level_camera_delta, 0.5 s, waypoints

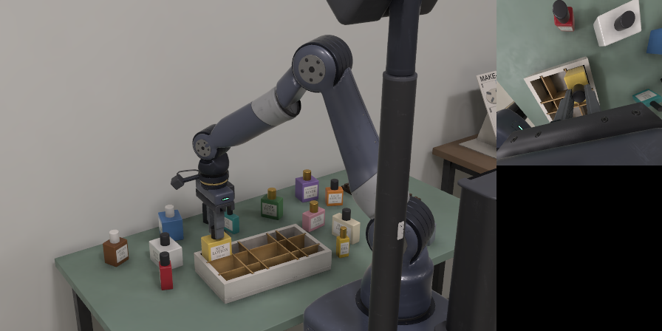R -90 781 1436, 0 100 0, -48 0 88, 23. Base. Camera 899, -1 39 92, 100 2 0

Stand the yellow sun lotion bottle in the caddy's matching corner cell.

R499513500500500500477 B500500500
